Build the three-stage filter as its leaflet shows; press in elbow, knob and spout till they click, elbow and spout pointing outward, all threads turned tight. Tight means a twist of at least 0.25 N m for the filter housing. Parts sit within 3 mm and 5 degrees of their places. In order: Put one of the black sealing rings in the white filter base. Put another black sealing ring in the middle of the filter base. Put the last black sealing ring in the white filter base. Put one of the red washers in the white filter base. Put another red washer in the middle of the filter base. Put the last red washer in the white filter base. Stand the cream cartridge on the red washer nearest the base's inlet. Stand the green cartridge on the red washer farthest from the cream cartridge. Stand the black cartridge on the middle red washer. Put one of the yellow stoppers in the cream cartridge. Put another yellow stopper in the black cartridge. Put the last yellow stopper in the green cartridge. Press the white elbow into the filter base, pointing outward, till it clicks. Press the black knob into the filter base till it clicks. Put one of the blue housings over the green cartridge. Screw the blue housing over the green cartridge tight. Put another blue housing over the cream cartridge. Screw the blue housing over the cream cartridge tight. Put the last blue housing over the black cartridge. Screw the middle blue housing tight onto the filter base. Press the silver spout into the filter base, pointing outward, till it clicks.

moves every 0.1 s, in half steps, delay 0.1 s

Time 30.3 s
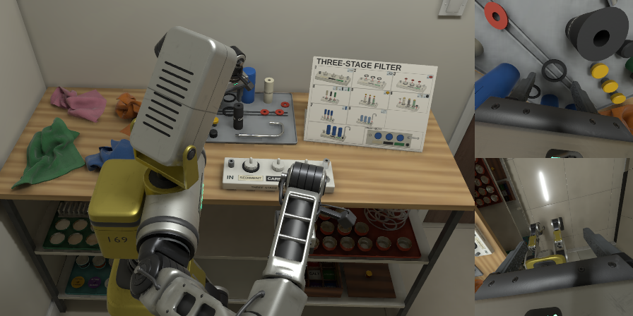C544 R534693380500600500497500400110e510651313 L502758595492599511415500447070e460670544

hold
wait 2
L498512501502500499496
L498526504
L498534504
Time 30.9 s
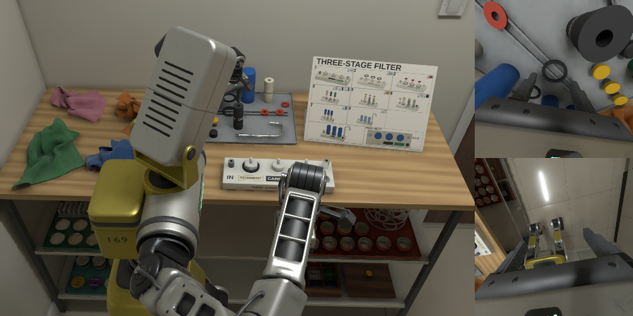C544 R534693380500600500497500400110e510651313 L502760595493599512415501447066e460671545

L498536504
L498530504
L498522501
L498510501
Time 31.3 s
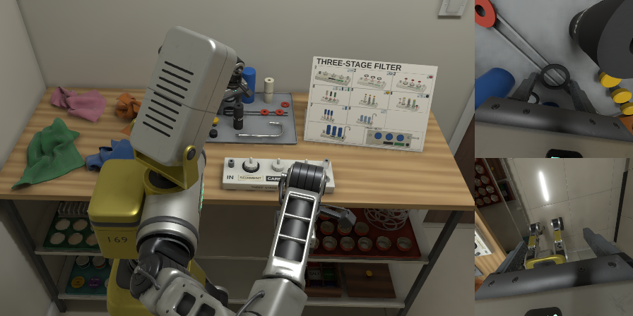C544 R534693380500600500497500400110e510651313 L501767596493599512415500447066e462674546

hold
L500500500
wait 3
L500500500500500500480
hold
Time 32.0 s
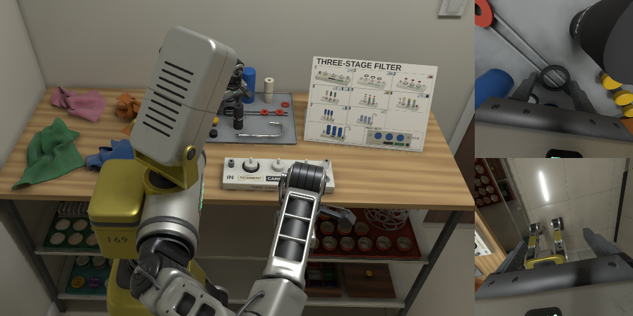C544 R534693380500600500497500400110e510651313 L501767596493599512415501447066e463674546

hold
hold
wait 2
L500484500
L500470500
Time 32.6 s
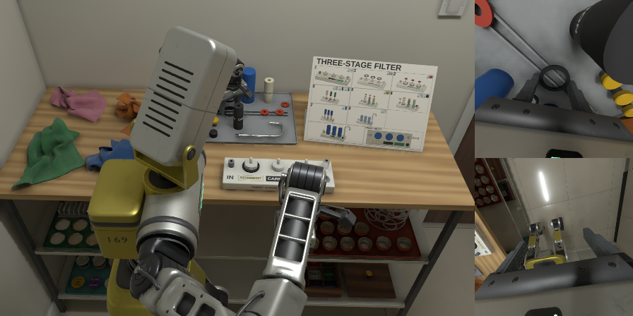C544 R534693380500600500497500400110e510651313 L501767596493599512415500447056e462673546

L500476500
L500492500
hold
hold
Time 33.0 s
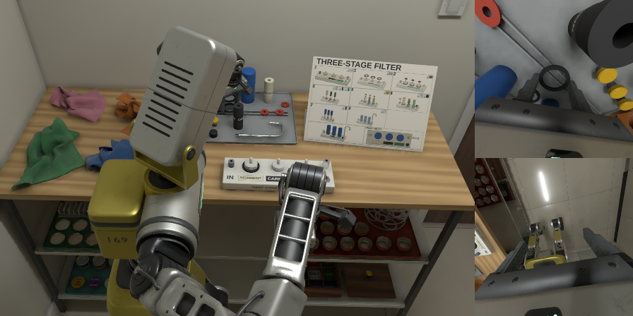C544 R534693380500600500497500400110e510651313 L501763596493599512415500447056e461672545

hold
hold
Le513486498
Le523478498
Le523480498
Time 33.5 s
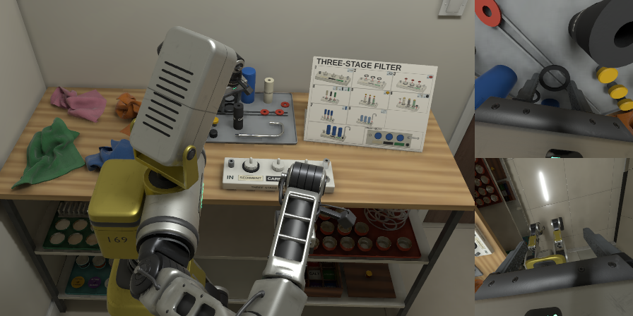C544 R534693380500600500497500400110e510651313 L501763596493599512415500447056e464669545

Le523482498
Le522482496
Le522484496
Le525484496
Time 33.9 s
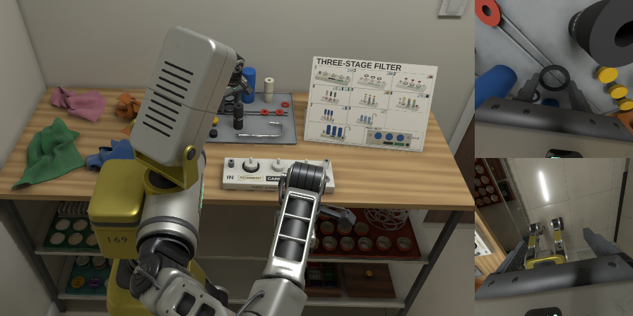C544 R534693380500600500497500400110e510651313 L501763596493599512415500447056e468666544

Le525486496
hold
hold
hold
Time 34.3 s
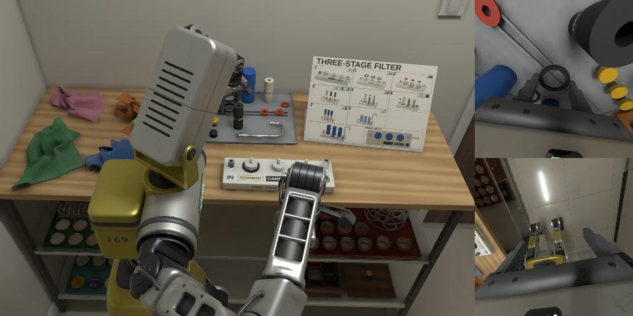C544 R534693380500600500497500400110e510651313 L501763596493599512415501447056e472664544

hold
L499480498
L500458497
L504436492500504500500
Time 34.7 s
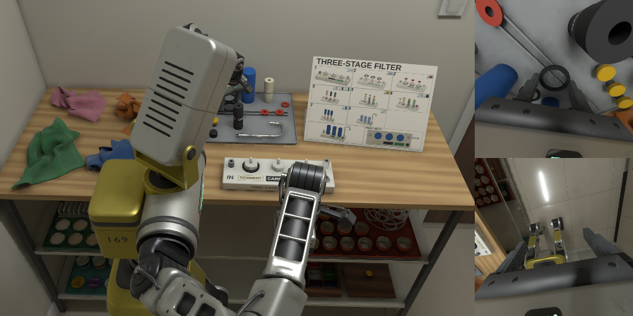C544 R534693380500600500497500400110e510651313 L501758596493599512415501447056e471661542

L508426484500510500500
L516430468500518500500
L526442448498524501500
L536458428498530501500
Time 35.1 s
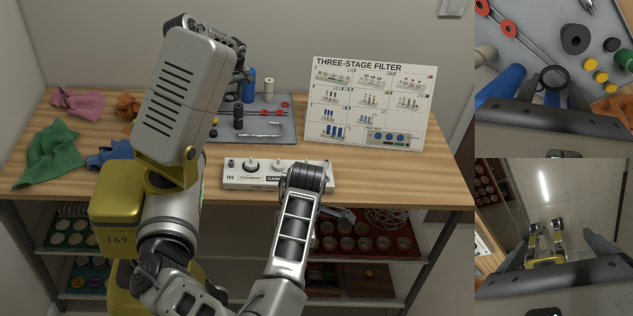C544 R534693380500600500497500400110e510651313 L505744589494599513410500457056e467650537

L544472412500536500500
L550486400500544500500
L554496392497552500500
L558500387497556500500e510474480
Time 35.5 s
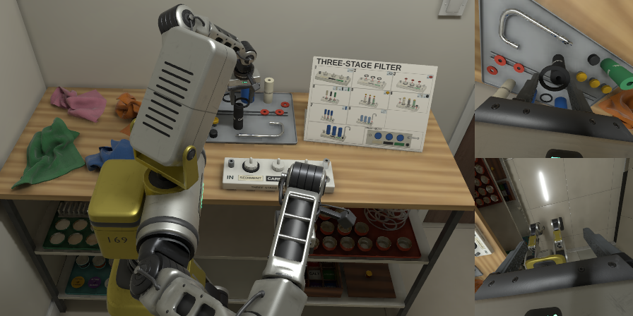C544 R534693380500600500497500400110e510651313 L515740568498599514401500489056e467642531

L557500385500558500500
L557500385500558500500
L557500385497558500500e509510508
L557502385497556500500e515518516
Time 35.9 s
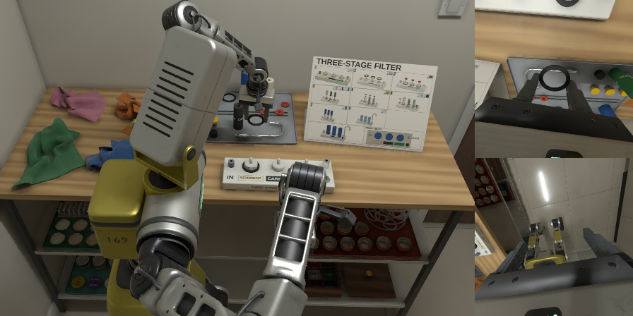C544 R534693380500600500497500400110e510651313 L528740543504599514405500532056e470639529

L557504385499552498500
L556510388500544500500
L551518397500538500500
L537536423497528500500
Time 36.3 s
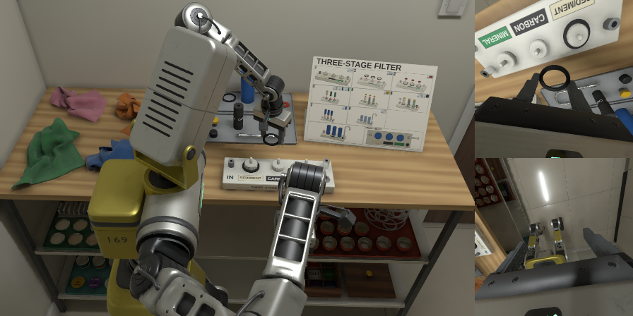C544 R534693380500600500497500400110e510651313 L539742520508599512422499562056e481642531

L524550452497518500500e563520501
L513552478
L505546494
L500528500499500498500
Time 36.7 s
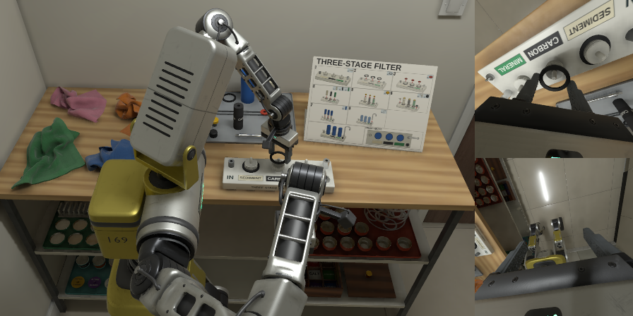C544 R534693380500600500497500400110e510651313 L543752513509599510427500568056e493647531

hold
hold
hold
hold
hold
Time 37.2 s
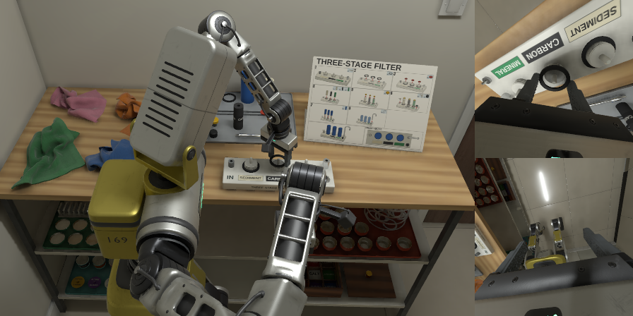C544 R534693380500600500497500400110e510651313 L542754513510599510427500568056e493647531

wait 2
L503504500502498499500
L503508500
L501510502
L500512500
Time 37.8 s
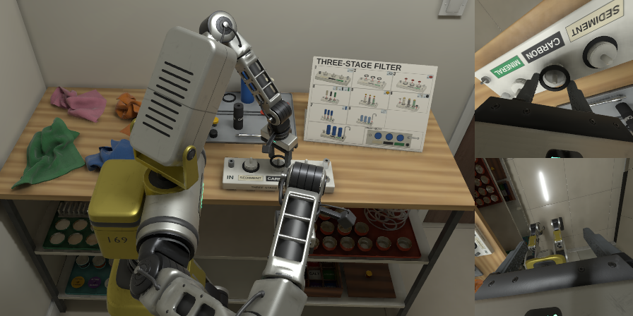C544 R534693380500600500497500400110e510651313 L543755513510599511426500568056e494648531

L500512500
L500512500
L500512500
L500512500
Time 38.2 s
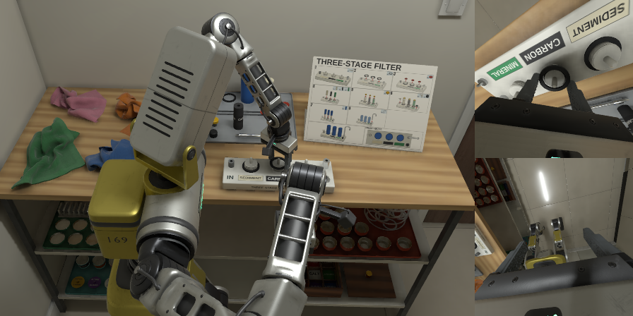C544 R534693380500600500497500400110e510651313 L543757513510599511426500568056e496649532

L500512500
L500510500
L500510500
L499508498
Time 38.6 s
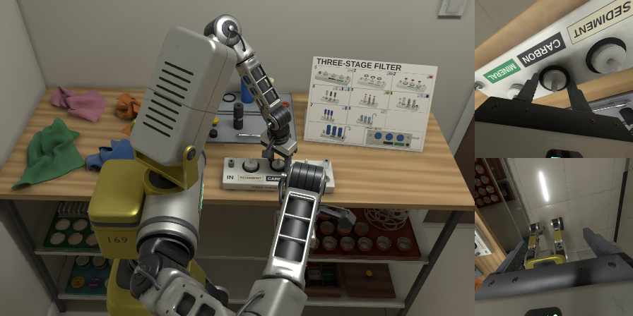C544 R534693380500600500497500400110e510651313 L543760513510599511426500568056e497651532

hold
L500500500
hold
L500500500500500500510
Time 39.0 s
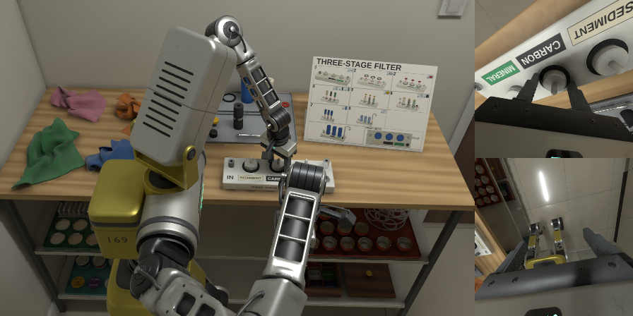C544 R534693380500600500497500400110e510651313 L543760513510599511426500568056e498651532

L500500500
hold
L500486500
L500466500
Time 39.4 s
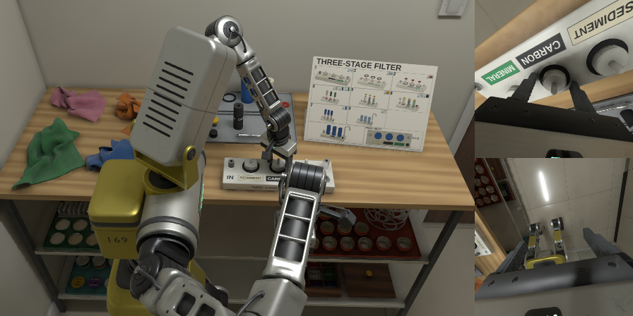C544 R534693380500600500497500400110e510651313 L543759513510599511426500568066e497650532

L498450501
L498442504
L492448519498488501500e456474495
L480464540495472506500e456484501
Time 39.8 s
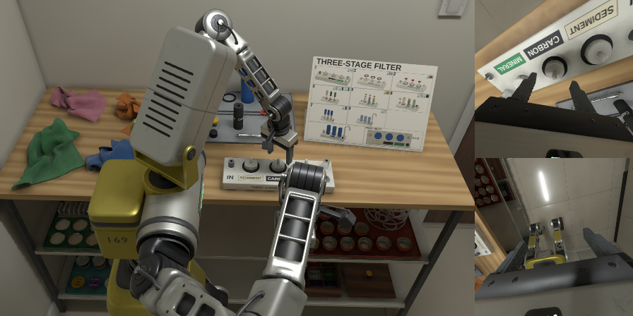C544 R534693380500600500497500400110e510651313 L542748515510599510424501565066e488645531

L473478558490452507500e453496507
L469486565486438508500e451504511
L466488565483430508500e456506511
L468492561482428506500e462504509
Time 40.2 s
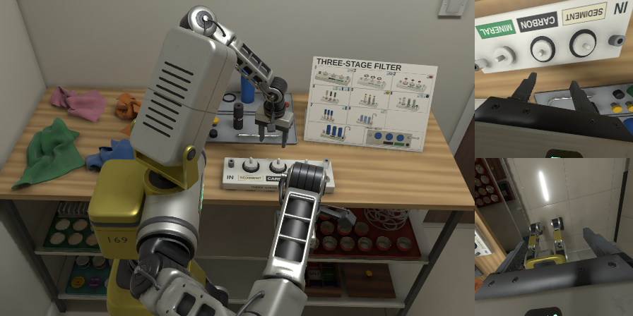C544 R534693380500600500497500400110e510651313 L535744528501600502404501528066e478645533

L475494556481428502500e468504507
L477494552481428502500
L477494550482428499500
L481496549484428495500
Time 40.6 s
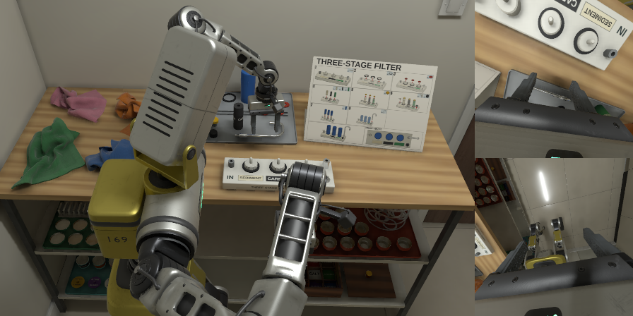C544 R534693380500600500497500400110e510651313 L530743539503599489403500474066e471646534

L484494549484428492500
L484494549484428489500
L484494549486428488500
L484494549488428487500
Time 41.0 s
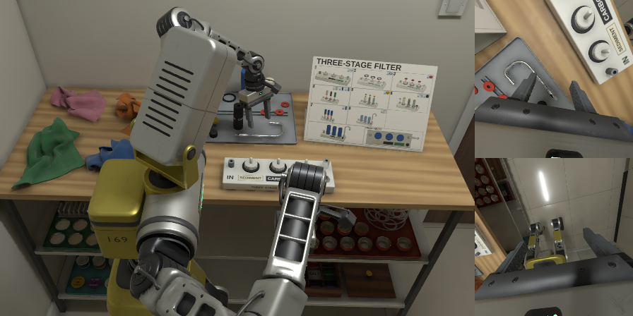C544 R534693380500600500497500400110e510651313 L527742550519597483431501427066e463647534

L485494551489428486500
L487494550492428483500
L487494552494428482500
L485492554496428481500
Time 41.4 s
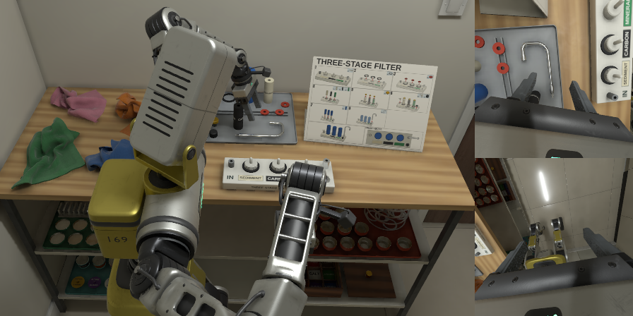C544 R534693380500600500497500400110e510651313 L524740561538592492479500402066e456646532

L483494555500428480500
L483494558503428480500
L480492560504430482500
L478492561507430482500
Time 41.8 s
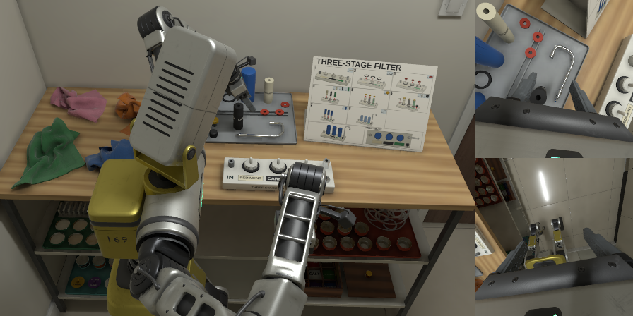C544 R534693380500600500497500400110e510651313 L520739573549585517532500405066e453643529

L477492562511428484500
L473492565512428486500
L470492567512428486500
L469494568515428486500
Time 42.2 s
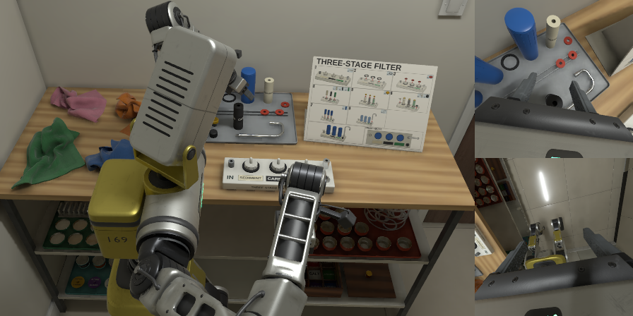C544 R534693380500600500497500400110e510651313 L514737587541577548577500436066e462638527

L465498573517428490500e587496503
L462502576518428494500e598508504
L460510570516436495500e597522510
L464520559513446498500e588534514
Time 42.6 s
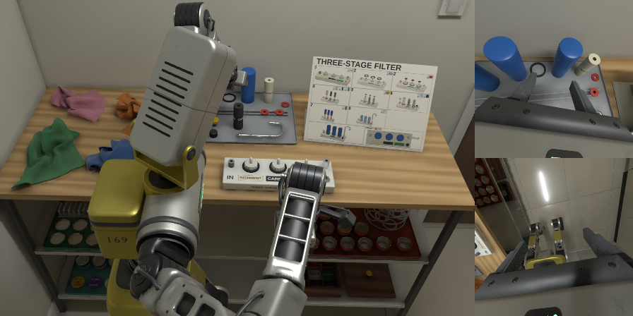C544 R534693380500600500497500400110e510651313 L506737603513568572598500482066e482639528

L475530541510462500500
L490536520506480501500
L496528505503492500500
hold
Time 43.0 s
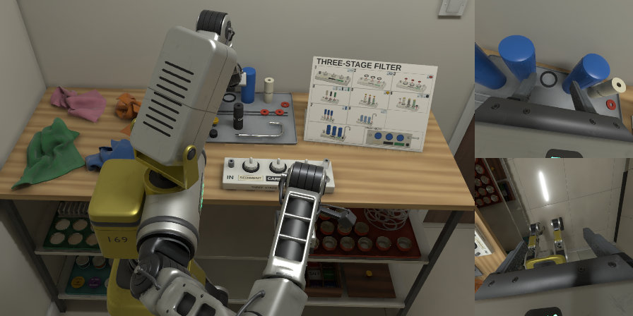C544 R534693380500600500497500400110e510651313 L502744609499564577600500501066e491646532

L500502500
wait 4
L502500499
hold
hold
L500498500500500500460
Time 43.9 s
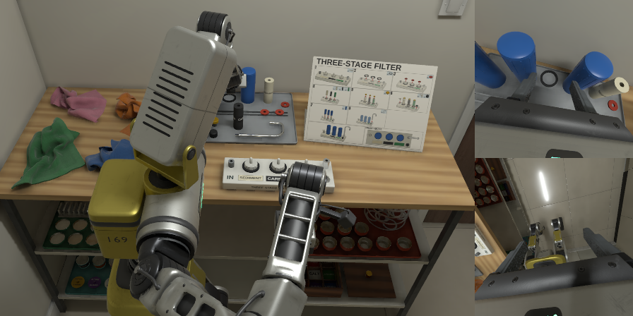C544 R534693380500600500497500400110e510651313 L503744608499564577600500501066e491647532

L500498500500500500460
L500500500500500500460
L500502500500500500470
hold
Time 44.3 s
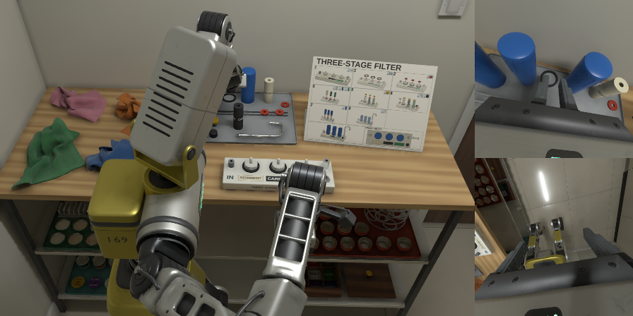C544 R534693380500600500497500400110e510651313 L503744608499564577600500501006e491647532

hold
hold
L500512507
L500530517
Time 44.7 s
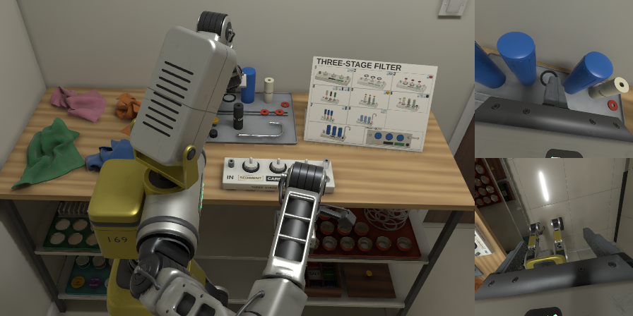C544 R534693380500600500497500400110e510651313 L503745609499564577600500501000e491648533

L498552527
L498564534
L499568536
L498566534
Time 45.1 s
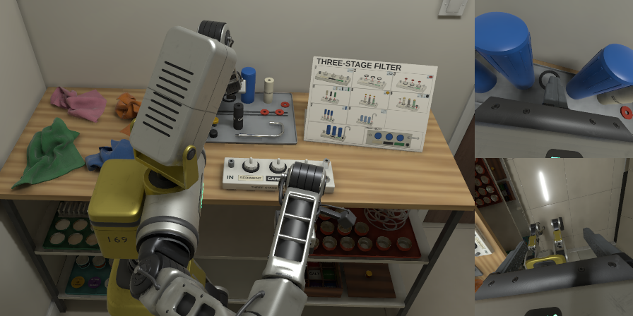C544 R534693380500600500497500400110e510651313 L502758616499564577600500501000e490660540

L498552524
L499536516
L501518502494500499500
L500508487484500499500
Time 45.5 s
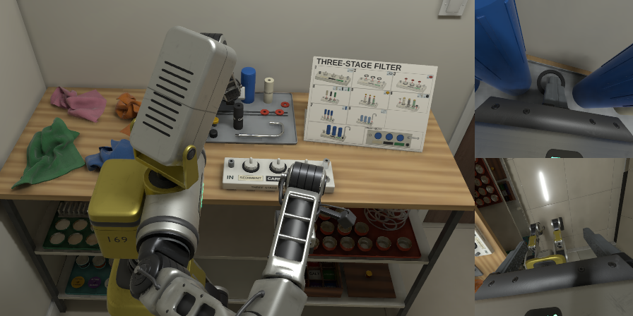C544 R534693380500600500497500400110e510651313 L502766619499565576600500501000e488669543

L499500478480500500500
L499500476479500498500
L500502477479500498500
L499504478478500501500
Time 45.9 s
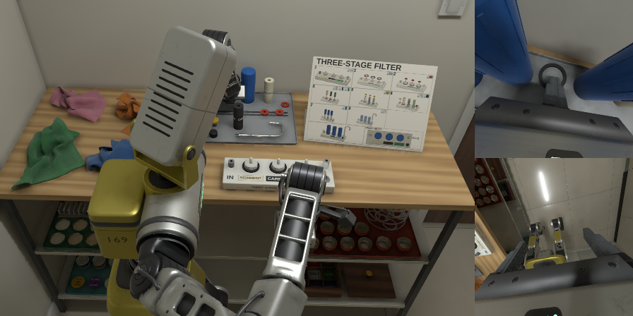C544 R534693380500600500497500400110e510651313 L502766615500576565600499501000e492664541

L498504477478500501500
L500502477477500500500
L499504476477500500500
L500502477478500501500
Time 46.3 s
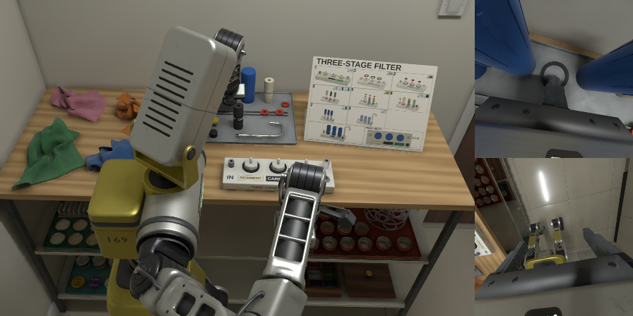C544 R534693380500600500497500400110e510651313 L502767610500586552600500501000e503664536

L498504477478500501500
L499502478479500498500
L499500478479500498500
L499500478480500500500e506504498
